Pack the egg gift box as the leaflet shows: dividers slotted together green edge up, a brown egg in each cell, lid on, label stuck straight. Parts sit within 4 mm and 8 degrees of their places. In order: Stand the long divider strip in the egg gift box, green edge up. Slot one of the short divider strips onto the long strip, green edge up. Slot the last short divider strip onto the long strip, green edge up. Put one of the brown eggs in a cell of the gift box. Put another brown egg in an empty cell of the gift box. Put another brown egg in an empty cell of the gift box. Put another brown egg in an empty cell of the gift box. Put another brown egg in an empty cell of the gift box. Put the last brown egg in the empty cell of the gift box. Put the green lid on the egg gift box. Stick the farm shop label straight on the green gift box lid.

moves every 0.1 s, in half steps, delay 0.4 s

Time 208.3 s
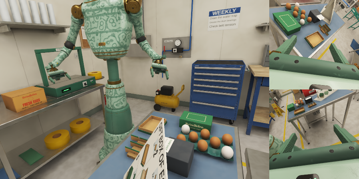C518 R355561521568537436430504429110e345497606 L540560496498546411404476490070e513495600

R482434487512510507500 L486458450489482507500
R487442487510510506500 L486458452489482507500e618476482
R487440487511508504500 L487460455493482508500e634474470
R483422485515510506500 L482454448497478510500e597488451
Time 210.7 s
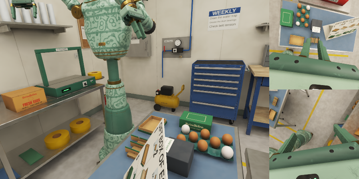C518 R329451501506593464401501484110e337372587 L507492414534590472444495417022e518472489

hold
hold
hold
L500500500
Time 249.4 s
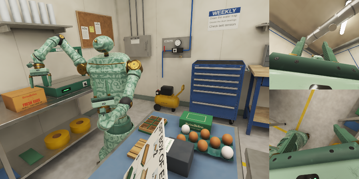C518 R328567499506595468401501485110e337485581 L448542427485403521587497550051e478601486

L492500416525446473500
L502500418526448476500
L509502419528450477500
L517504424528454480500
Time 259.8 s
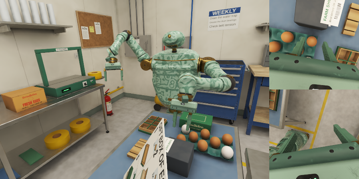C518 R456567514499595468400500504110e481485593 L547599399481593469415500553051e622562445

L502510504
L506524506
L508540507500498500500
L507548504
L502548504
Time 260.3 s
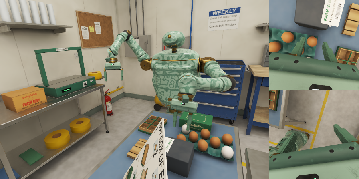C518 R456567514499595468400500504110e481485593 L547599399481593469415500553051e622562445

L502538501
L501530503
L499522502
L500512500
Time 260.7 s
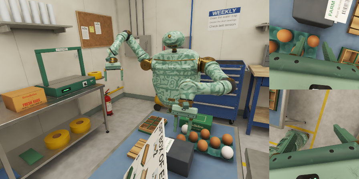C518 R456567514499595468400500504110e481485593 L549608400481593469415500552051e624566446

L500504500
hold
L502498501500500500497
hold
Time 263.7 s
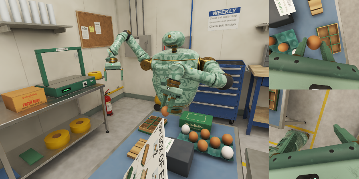C518 R456567514499595468400500504110e481485593 L532588427468593484457501590041e617561446

L485526529500516500500
L494514515
hold
hold
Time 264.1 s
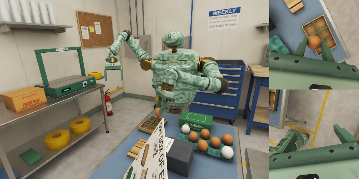C518 R456567514499595468400500504110e481485593 L526597438465593492478500597041e614567448

hold
L488502497
L474506494
L456510492
L443512490499502502500
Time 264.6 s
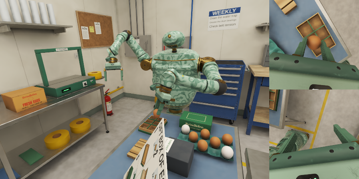C518 R456567514499595468400500504110e481485593 L525598440465593493481500598041e613568448

L437518488
L442524489
L458536492
L477546496
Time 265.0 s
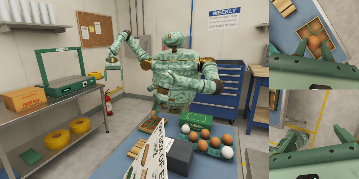C518 R456567514499595468400500504110e481485593 L519600439465594493481500598041e608568450

L492542498
L500532500
L502522501
L502518501
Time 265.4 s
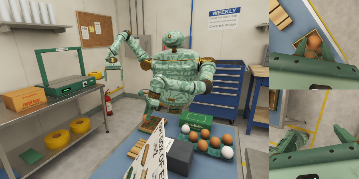C518 R456567514499595468400500504110e481484593 L508606436465593494482500598041e596569455

hold
L500502500
hold
hold
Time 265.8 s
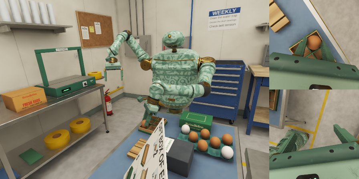C518 R456567514499595468400500504110e481485593 L507614436464593493482500598041e596574457

L500502500500500500510
L500502500500500500509
hold
hold
hold
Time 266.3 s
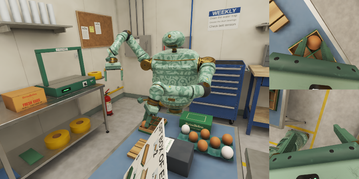C518 R456567514499595468400500504110e481485593 L507614436464593493482500598041e596574457

hold
L502482501
L502466501
L507444497500498500500
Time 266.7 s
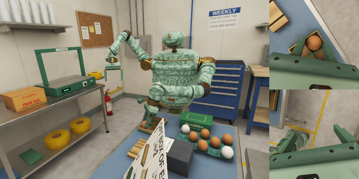C518 R456567514499595468400500504110e481485593 L507615436465593493482500598050e596574457

L517432491500492500500
L543434474500482500500
L568446459501472498500
L584458450501464498500
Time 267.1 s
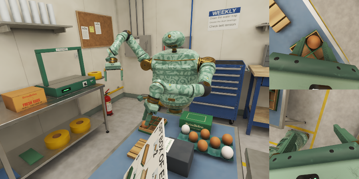C518 R456567514499595468400500504110e481485593 L507608436464593493481500598050e596571456

L586464446501462498500
L587474447501464498500
L590482447501464498500
L589494448501462498500
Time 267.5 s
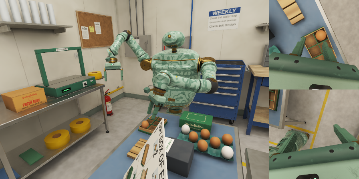C518 R456567514499595468400501504110e481485593 L517597430466593488466500594050e603566451

L589504448501462498500
L588516450501464498500
L586522449501464498500
L579524454501466498500
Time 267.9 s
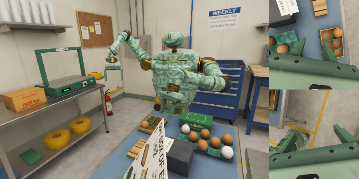C518 R456567514499595468400501504110e481485593 L536592419470593479443500582050e617563446

L570524460498470499500
L552518471498478499500
L535510481500486500500
L517504491
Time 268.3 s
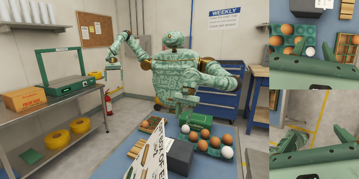C518 R456567514499595468400501504110e481485593 L556596407478594472421499561050e634564445

L505502499501498498500
hold
hold
L502508504499498502500
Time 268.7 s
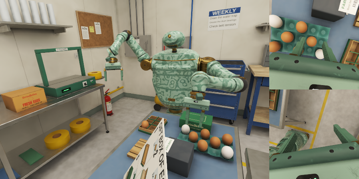C518 R456567514499595468400500504110e481485593 L564599403481593470414499552050e639565446

L504522505499496502500
L505538508500496500500
L506548506498496499500
L502546504
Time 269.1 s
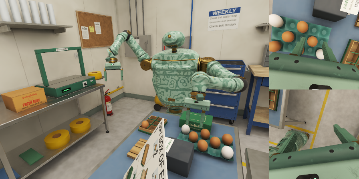C518 R456567514499595468400500504110e481485593 L564600403482594470414500551050e639565446

L502538501
L502530501
L501524503
L502512501
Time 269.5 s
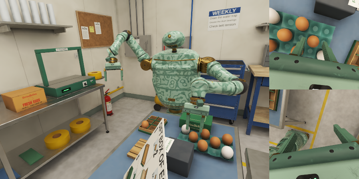C518 R456567514499595468400500504110e481485593 L565609404483593469413500549050e641570447

hold
hold
L499498502500500500497
hold
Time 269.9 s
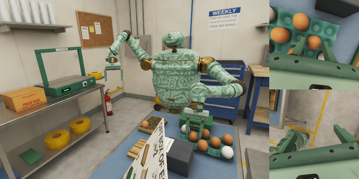C518 R456567514499595468400500504110e481485593 L565614404483593469413500549050e641572448

L500500500500500500497
hold
L502500501500500500497
hold
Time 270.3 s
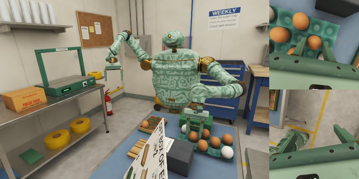C518 R456567514499595468400500504110e481485593 L565614404483593469413500549047e641572448

L500498500500500500497
L500498500
hold
hold
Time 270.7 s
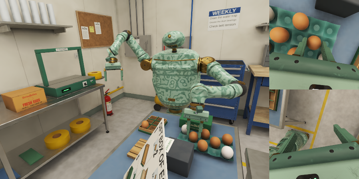C518 R456567514499595468400500504110e481485593 L565614404483593469413500549042e641572448

L501484503
L501466503
L500444500
L497430501
L488416509500508500500
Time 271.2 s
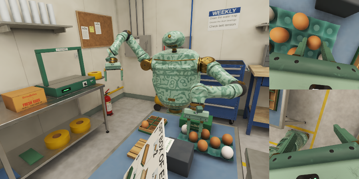C518 R456567514499595468400500504110e481485593 L565614404483593469413500549041e641572448

L474412520502518501500
L461418530500528500500
L452430537500532500500
L450440540500534500500
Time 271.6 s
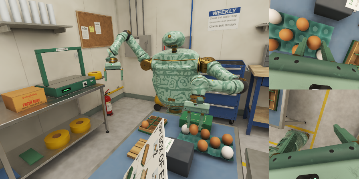C518 R456567514499595468400500504110e481485593 L564600404482593469414500551041e640565446

L450450540502536501500
L450470540500536500500
L450488540500536500500
L450508540500536500500
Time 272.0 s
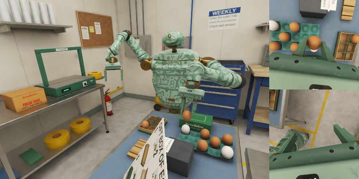C518 R456567514499595468400500504110e481485593 L555585411476593474427500568041e634558444

L450526540502536501500
L452546541501534503500
L453558540499534502500
L457558537500532500500
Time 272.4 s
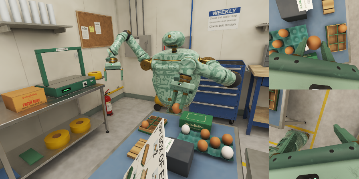C518 R456567514499595468400500504110e481485593 L545581419471594480445500583041e628557444

L463552531500526500500
L474538524499520502500
L483524518499514502500
L492512509
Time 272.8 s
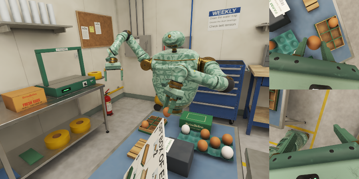C518 R456567514499595468400500504110e481485593 L535591427467594488468500595041e621564446

L498504503
hold
hold
L488502497
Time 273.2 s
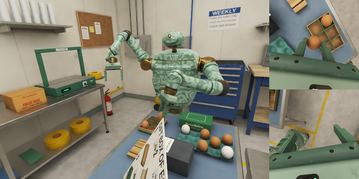C518 R456567514499595468400500504110e481485593 L530599431465593493481500598041e616570448

L473508495
L456514492
L448522490
L456538492
L473550495
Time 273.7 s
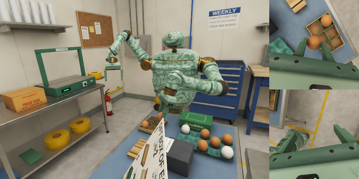C518 R456567514499595468400500504110e481485593 L529599431465593493481500598041e615570449

L489546498
L498536499
L502524501
L501518503
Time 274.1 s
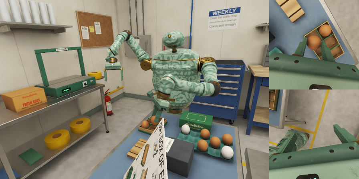C518 R456567514499595468400500504110e481485593 L518606429465594493481500598041e604573452

L502510501
hold
L500500500
hold
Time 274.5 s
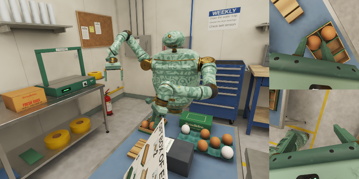C518 R456567514499595468400500504110e481485593 L518613429465593493481500598041e605576454

L500500500502502501509
hold
L502500501500500500500
hold
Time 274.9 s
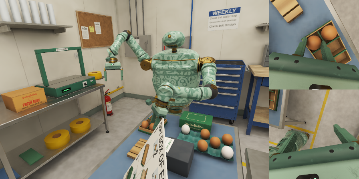C518 R456567514499595468400500504110e481485593 L517614429465593493481500598041e605576454

hold
hold
L500484500
L500464500
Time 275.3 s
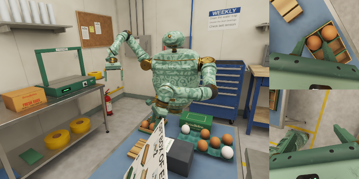C518 R456567514499595468400500504110e481485593 L518615429465593494481500598050e605576454

L505440499500498500500
L514426497500492500500
L536424487500480500500
L559432479501470498500
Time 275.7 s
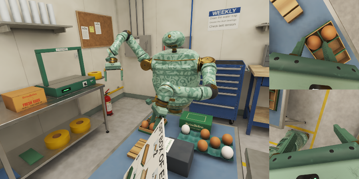C518 R456567514499595468400500504110e481485593 L517612429465593493481500598050e605576454

L571436475501464498500
L574440474501464498500
L571446475501464498500
L571452475501462498500
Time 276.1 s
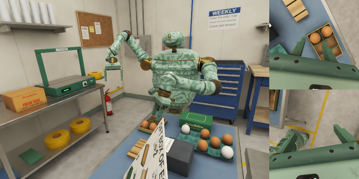C518 R456567514499595468400501504110e481485593 L523598427465593490471500596050e607569450

L574464474501462498500
L576478473501462498500
L575494475501462498500
L573508476501462498500
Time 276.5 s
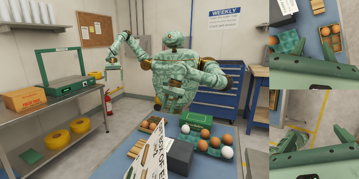C518 R456567514499595468400501504110e481485593 L540585421470593480444500583050e622560445

L575524475501462498500
L574534477501464498500
L575544475501462498500
L573548476501464498500
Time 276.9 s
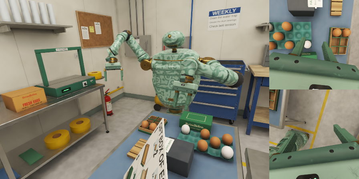C518 R456567514499595468400501504110e481485593 L553582416476593474426500567050e631557444

L566546479501466498500
L557540483498470499500
L545530487498478499500
L530520492501486498500
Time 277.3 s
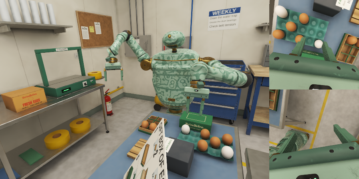C518 R456567514499595468400501504110e481485593 L569590411484594469410500544050e644558445

L516508496
L505502499500498500500
hold
hold
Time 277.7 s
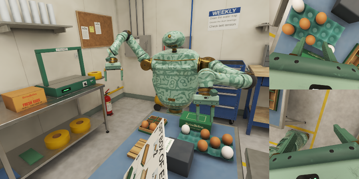C518 R456567514499595468400500504110e481485593 L581598408491594466403500525050e653561448

L501510503
L501524503500502500500
L502540504
L502550504500502500500
L502548504
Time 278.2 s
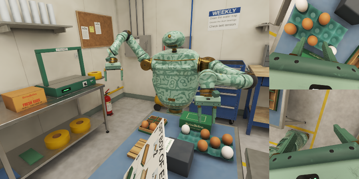C518 R456567514499595468400500504110e481485593 L581599407491594466403500524050e653562448

L502540501
L500530500
L499524502
hold
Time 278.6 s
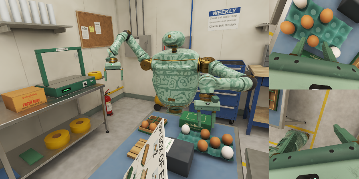C518 R456567514499595468400500504110e481485593 L582608408491594466403500526050e654567450

L502504501
hold
L500500500500500500497
L499498502
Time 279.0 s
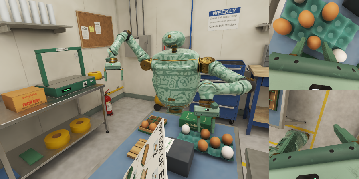C518 R456567514499595468400500504110e481485593 L581614408491594467403500526050e654569450

L499498502500500500497
hold
L502500501500500500497
hold
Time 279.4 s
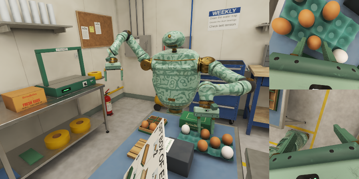C518 R456567514499595468400500504110e481485593 L582615408491594466403500526047e654569450

L502500501500500500497
hold
hold
L500482500
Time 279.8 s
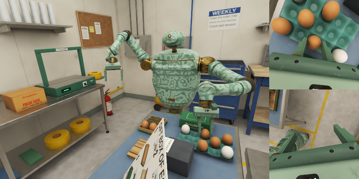C518 R456567514499595468400500504110e481485593 L581614408491594466403500526042e654569450

L500462500
L500436500
L499418502500504500500
L493406503500514500500
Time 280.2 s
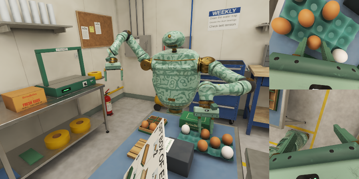C518 R456567514499595468400500504110e481485593 L582614408491594467403500526041e654569450

L486406508500524500500
L473420519500532500500
L458438531500538500500
L436464548500538500500
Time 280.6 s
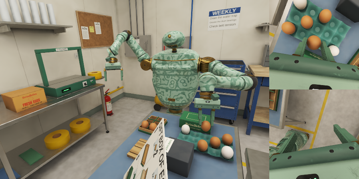C518 R456567514499595468400500504110e481485593 L581598408489594467405500530041e654561448

L419484561500538500500
L410494570500538500500
L409496571500536500500
L406498572502536501500
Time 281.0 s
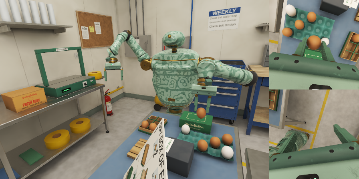C518 R456567514499595468400500504110e481485593 L574585413483594470414500550041e651557447

L406500572502538501500
L410502570502538501500
L415504568499538502500
L426514561499538502500
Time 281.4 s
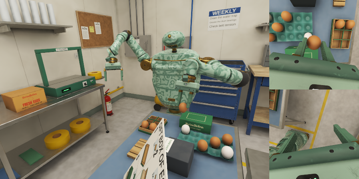C518 R456567514499595468400500504110e481485593 L555584427476594475430501572041e639556445

L439524552501536503500
L456530534501534503500
L472534523499530502500
L485530514500524500500
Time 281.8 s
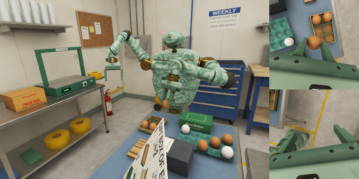C518 R456567514499595468400500504110e481484593 L534586443469594485456501590041e619559445

L492522509500516500500
L498512503
hold
hold
